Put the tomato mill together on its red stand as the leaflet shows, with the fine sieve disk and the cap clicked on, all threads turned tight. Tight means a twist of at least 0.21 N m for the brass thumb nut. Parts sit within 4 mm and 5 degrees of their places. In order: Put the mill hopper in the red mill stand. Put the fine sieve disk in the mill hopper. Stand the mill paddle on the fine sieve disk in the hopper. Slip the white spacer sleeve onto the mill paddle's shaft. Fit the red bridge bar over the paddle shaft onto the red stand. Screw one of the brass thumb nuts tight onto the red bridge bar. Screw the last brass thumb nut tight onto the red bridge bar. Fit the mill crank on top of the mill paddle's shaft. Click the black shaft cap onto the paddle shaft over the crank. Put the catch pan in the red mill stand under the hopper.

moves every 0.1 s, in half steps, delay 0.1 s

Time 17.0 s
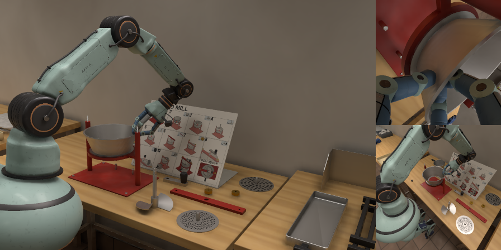C516 R445607601431569480432428483000t500489645i505502645m496503645e437510566

Rt500499500i501500500m499500500
Rt500497500i502501500m497501500
Rt500495500i504502499m496502499
Rt500487500i514508499m485507499
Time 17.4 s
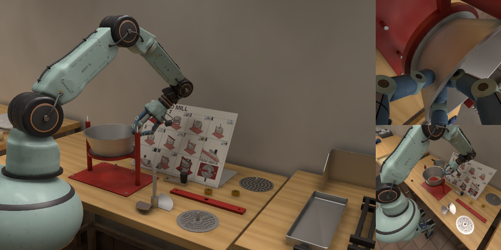C516 R445607601431570481432428483004t500487645i507504646m494505646e437510566

Rt500485501i516509500m483508500
Rt500493501i512507501m487506501
Rt500501501i504502501m496502501
hold
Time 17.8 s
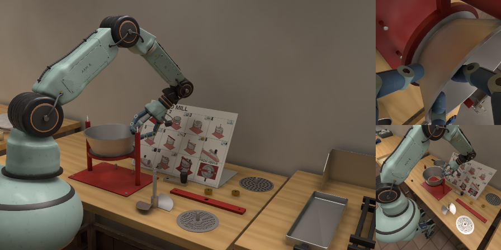C516 R445607601431570480432428483034t500473646i521512646m479512646e437510566

R500498500
R503490501
R508478502
R519456505
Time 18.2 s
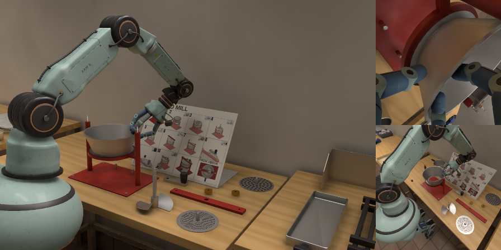C516 R445606601431569480432428484032t500476647i521512646m479512646e437510566

R526440505501500497500
R529448499501504486500
R529466490503508475500
R529488483504512467500
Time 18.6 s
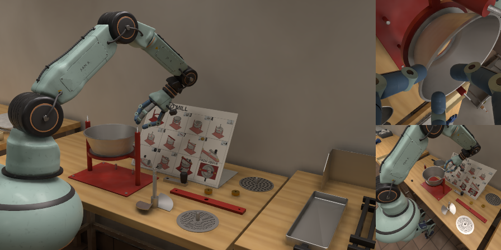C516 R450596602434573482429431484032t500477647i521512646m479512646e436506563

R531504482505512465500
R532510483507512465500
R530512484507514465500
R531512482507516465500
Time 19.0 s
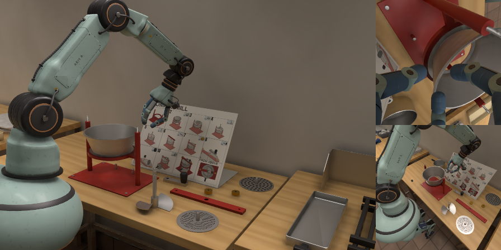C516 R458596599453587490413452489032t500477647i521512646m479512646e430497556

R532512479507516465500
R533512478510516466500
R533514478510516466500
R534516475510518466500
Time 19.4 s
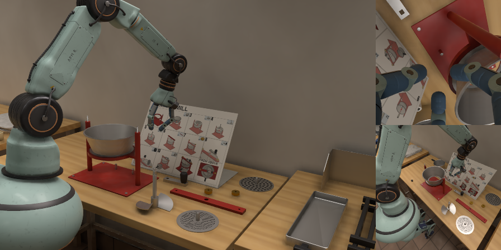C516 R465599595475597500403475498032t500477647i521512646m479512646e423490549

R536518471510520466500
R541518466511522468500
R543520463512522469500
R548526452512526469500
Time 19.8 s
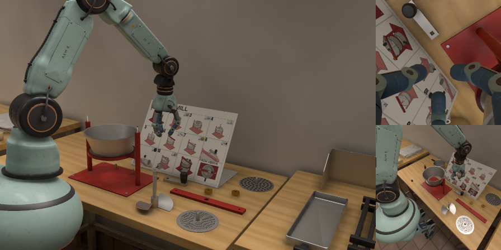C516 R474603588500600509401499511032t500477647i521512646m479512646e418485543

R554530442513530471500
R557532431511534479500
R557534424508536486500
R557534419505536492500
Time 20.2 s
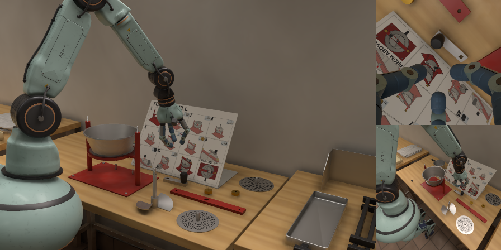C516 R486609576522596515407516533032t500477647i521512646m479512646e419484539

R553534417503534498500
R548536413502536503500
R543536409502536508500
R537536406503536512500
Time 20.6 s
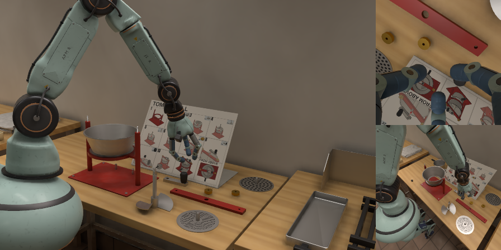C516 R497616558527595512420516557032t500477647i521512646m479512646e428487537

R530536405500538516500
R522536405498540520500
R515536405496538521500
R509536406496536524500
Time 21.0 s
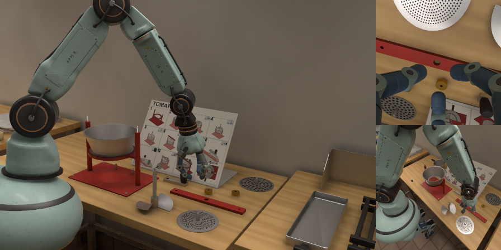C516 R503624538518598506438507578032t500477647i521512646m479512646e439492531

R504532414494534525500
R501524436495526519500
R500518458496518512500
R499510479497510507500
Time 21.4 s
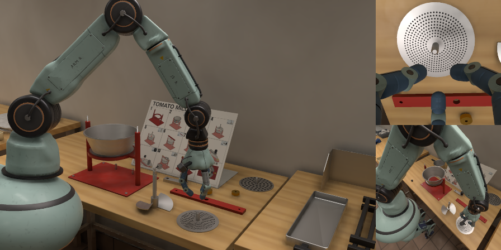C516 R504631520503600501458500591032t500477647i521512646m479512646e449499525

R501502495
hold
hold
hold
R498518501t500503499i497498499m503498499
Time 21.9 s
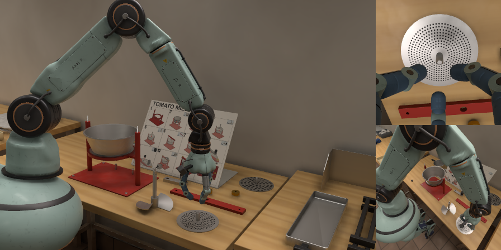C516 R504632517500600500462500592032t500477647i521512646m479512646e451500524

R498538501t500513495i485491493m516491493
R499554503t500505498i495497498m505497498
R499558503t500513494i484491491m517490491
R500550500t500499501i501501501m499500501
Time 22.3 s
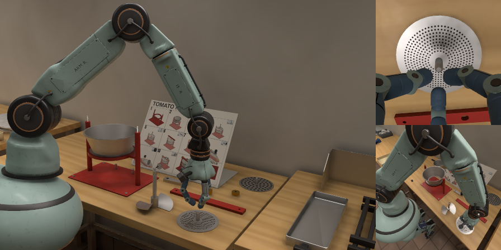C516 R504639517500600500462500592012t500485643i512506642m489507643e455504524

R500536500t500507498i491495496m509494496
R500518500t500491505i510506507m489507507
Rt500492505i510506507m488507507
R500510500t500491504i512507507m486508507
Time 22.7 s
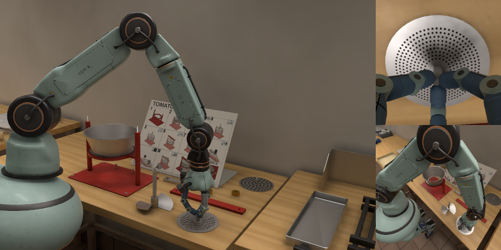C516 R504646517500600500462500592006t500486644i509505641m492505642e458509524

Rt500497501i505503502m495503502
Rt500507499i495497499m506497499
Rt500507499
Rt500506499i494497499m507496499
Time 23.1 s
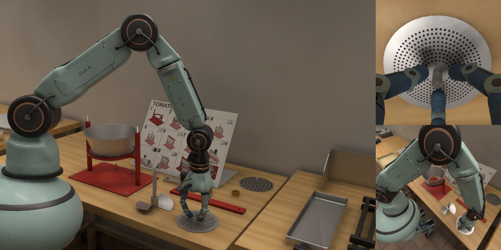C516 R504647517500600500462500592025t500480647i518510648m481511648e459509524

Rt500505500i495497500m505497500
Rt500501500i496498500m505497500
Rt500499500i495498500m505497500
Rt500501499i499499499m502499499
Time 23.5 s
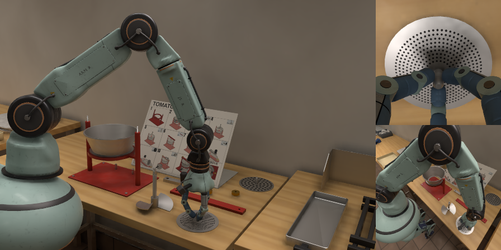C516 R504647517500600500462500592010t500487647i511507647m489507647e459509524

Rt500510496i489494494m511494493
Rt500518491i480489486m520489485
Rt500522488i474485480m526485480
R500496500
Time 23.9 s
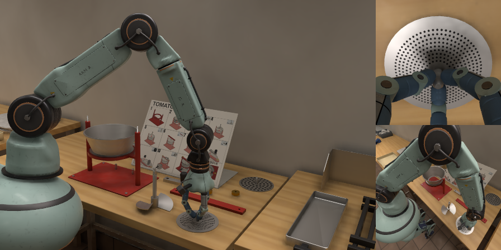C516 R504647517500600500462500592006t500488646i510506646m491506646e459509524

R500484500
R500468500m524485481
R499456498
R499448498
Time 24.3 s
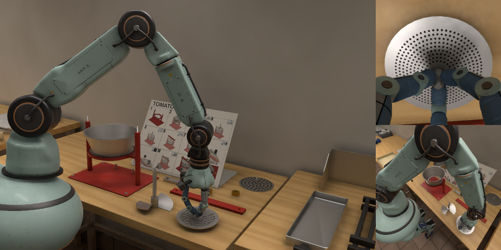C516 R504643517500600500462500592006t500489646i509506646m492506646e457507524

R498456501
R498470501
R500486500
hold
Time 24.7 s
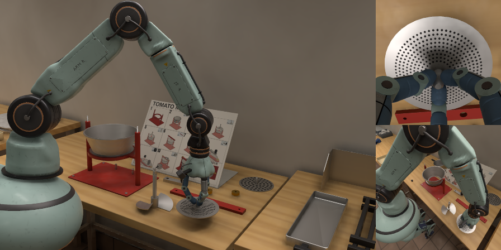C516 R504635517500600500462500592006t500489646i509506646m492506646e452502524

hold
hold
R496476505
R492450510
R487424513
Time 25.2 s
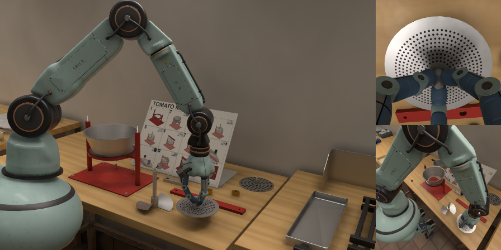C516 R503633517500600500462500592006t500489646i509506646m492506646e451500524

R483408515
R481400516
R481396516
R480396517
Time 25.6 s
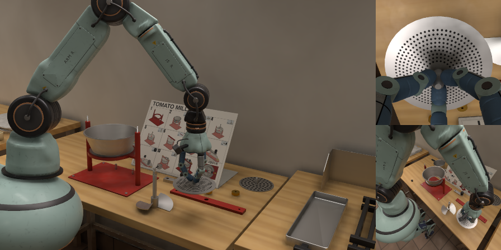C516 R500614520500600500462500592006t500489646i509506646m492506646e438490525

R477398521
R471402526t500520488i474486481
R462410534
R448424550
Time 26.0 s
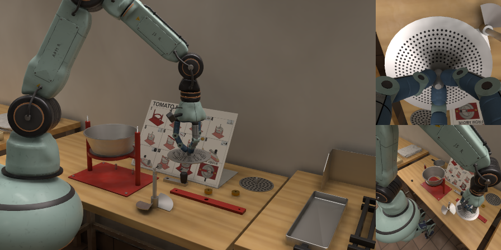C516 R495592525500600500462500592006t500489646i509506646m492506646e422481525

R438442560
R431464567
R424482571
R423492574
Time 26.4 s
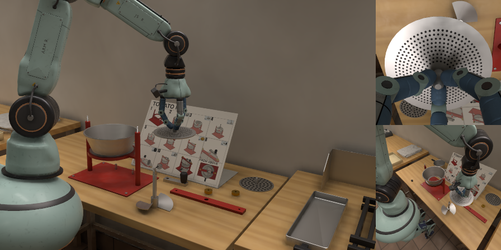C516 R483579537500600499462501592005t500489646i509506646m492506646e405476526

R423498574
R423502574
R422502577
R424500576
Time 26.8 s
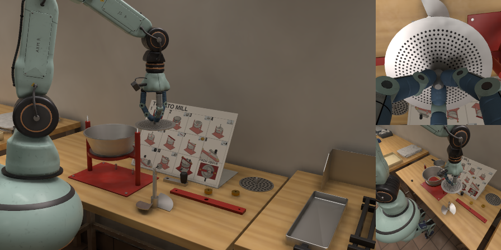C516 R466578553501600499462501592005t500489646i509506646m491506646e394474524

R423500574
R421502575501500502500t500521487i475486481m524486482
R421504575
R422508577
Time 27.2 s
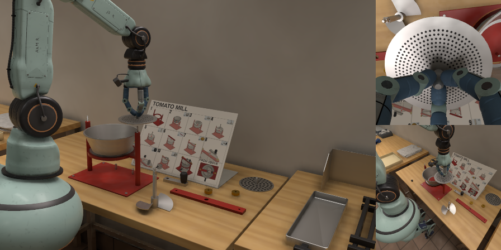C516 R449578569501600499462502592005t500489646i509506646m491506646e390474521

R424514576501500502500
R426528575
R430542570
R442556558
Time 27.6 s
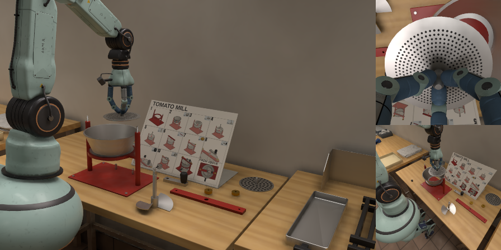C516 R433582585501600498462502592005t500489646i509506646m492506646e393474523

R455566546
R474562527
R492546510
R498524501
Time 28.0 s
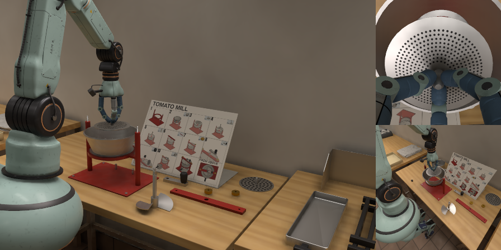C516 R423594595501600498462502592005t500489646i509506646m492506646e397476533

hold
R500500500
hold
hold
hold
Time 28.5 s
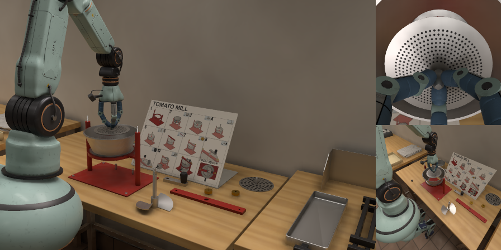C516 R423597595500600499462501592005t500489646i509506646m492506646e398477535

hold
R499508498
R498520497
R499538498
R500552500
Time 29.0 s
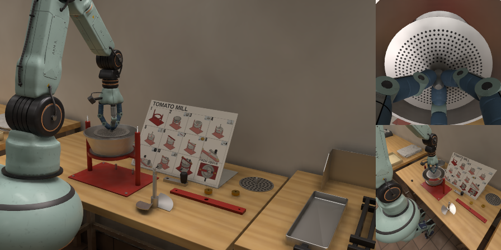C516 R423600595500600499462501592005t500489646i509506646m492506646e398477536

R500558500
R500556500
R500544500
R500528500
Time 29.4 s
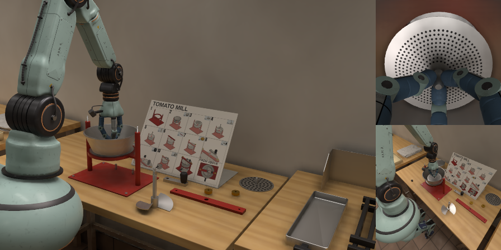C516 R423613595500600498462502592005t500489646i509506646m492506646e402481545

R499518498
R500512500
R500510500m524487482
R500510500
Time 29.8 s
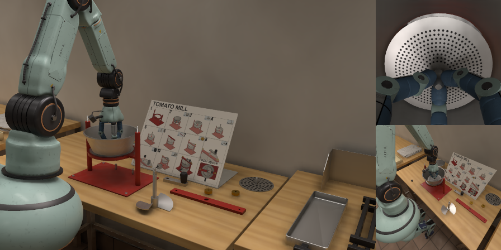C516 R423617595500600499462501592005t500489646i509506646m492506646e404483548

R500510500
R500512500
R500512500
R500510500
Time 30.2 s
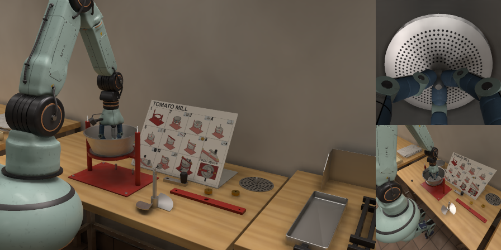C516 R423620594500600499462501592005t500489646i509506646m492506646e404484550

R500506500
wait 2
Rt500511494i486492491m513493492
Rt500499500i499500500m501500500
Rt500498500i502501500m498501500
Rt500496500i503502500m497502500
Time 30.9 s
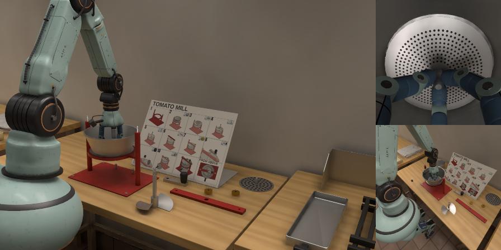C516 R423621595500600499462501592008t500488646i510507647m490507647e405484552

Rt500490500i509505500m490505500
Rt500489500i511505499m489506499
Rt500493500i508503500m492504500
Ri503501500m496501500
